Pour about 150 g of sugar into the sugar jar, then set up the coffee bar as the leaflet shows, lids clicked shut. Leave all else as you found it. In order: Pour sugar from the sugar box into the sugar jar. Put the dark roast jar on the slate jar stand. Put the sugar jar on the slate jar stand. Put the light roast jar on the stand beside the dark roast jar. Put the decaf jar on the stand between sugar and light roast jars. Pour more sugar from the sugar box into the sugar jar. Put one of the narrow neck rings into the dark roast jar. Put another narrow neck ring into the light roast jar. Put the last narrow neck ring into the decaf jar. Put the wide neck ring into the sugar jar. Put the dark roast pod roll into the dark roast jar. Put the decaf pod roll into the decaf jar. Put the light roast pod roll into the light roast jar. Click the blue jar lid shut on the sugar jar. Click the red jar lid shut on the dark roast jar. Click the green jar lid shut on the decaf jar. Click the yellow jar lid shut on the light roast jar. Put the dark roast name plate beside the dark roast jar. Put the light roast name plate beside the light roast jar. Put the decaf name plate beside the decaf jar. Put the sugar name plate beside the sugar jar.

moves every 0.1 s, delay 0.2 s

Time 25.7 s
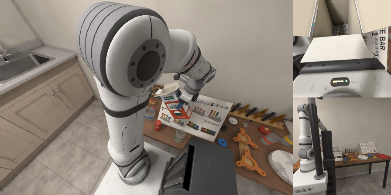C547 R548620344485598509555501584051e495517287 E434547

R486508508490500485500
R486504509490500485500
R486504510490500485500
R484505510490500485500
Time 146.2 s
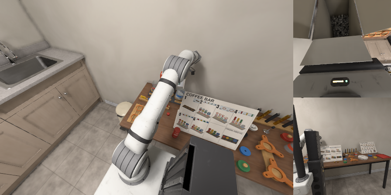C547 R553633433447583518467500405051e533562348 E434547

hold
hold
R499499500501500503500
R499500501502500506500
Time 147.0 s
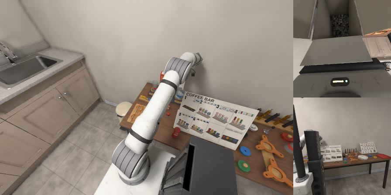C547 R553633434441578520468500405051e535564349 E434547

R505502498503500507500
R505502498503500507500
R504499498502500507500
R504497498502500507500
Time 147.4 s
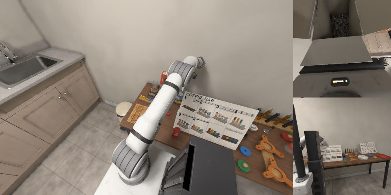C547 R555635433434571523468500405051e539568349 E434547

R504496498503500507500
R503497498502500506500
hold
hold
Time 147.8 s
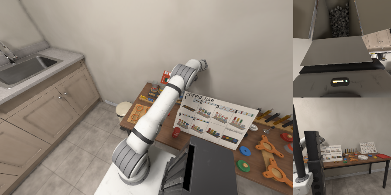C547 R557634432428564525468500405051e543572349 E434547

R500498500
hold
hold
R500498500501500501500
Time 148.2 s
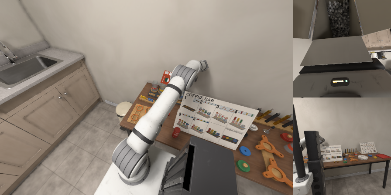C547 R557634432427563525468500405051e543573349 E434547

R501498499501500502500
R501498499501500503500
R501498499
R501498499
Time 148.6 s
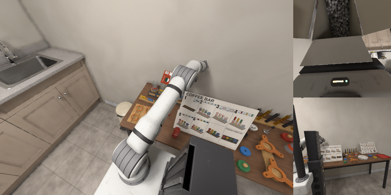C547 R557634432426562525468500405051e544573349 E434547

hold
hold
hold
hold
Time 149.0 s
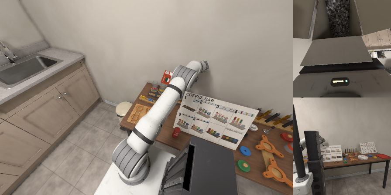C547 R558634432425562525468500405051e544574349 E434547

R501497499501500502500
R501497499501500503500
R501497499501500503500
hold
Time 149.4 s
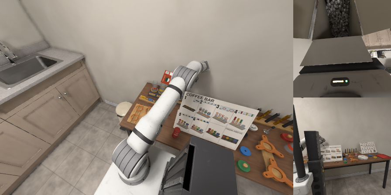C547 R558634432425561526468500405051e544574348 E434547

R500498500
hold
hold
hold
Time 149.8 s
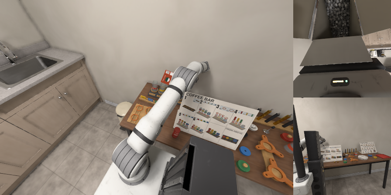C547 R558634432424559526468500405051e545575348 E434547

hold
hold
hold
R497500500499500496500
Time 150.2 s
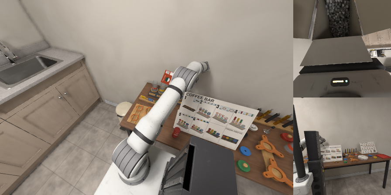C547 R558634432424559526468500405051e545575348 E434547

R493502502497500492500
R491500502496500490500
R492498502497500490500
R493495502497500490500
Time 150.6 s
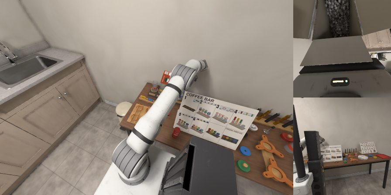C547 R556635433429566524468500405051e543572349 E434547

R492493502497500490500
R492492502496500490500
R494491501497500490500
R496494501498499494500
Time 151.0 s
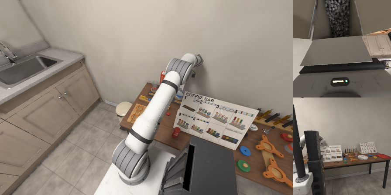C547 R553634434441578521467500405051e537565349 E434547

hold
R500499500
hold
hold
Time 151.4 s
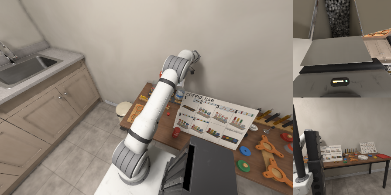C547 R552632434447583518468500405051e533562349 E434547

hold
hold
R502500499501500503500
R504502498502500505500
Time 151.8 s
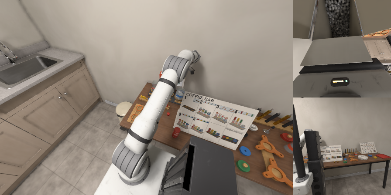C547 R552632434447583518468500405051e533562349 E434547

R505503498503501507500
R504502498502501507500
R504502498502500507500
R505502499502500506500
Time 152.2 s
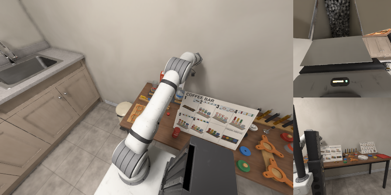C547 R553633434441578521467500406051e535564349 E434547

R505501498503500506500
R504501497503500507500
R504500498502500507500
R505498498502500507500
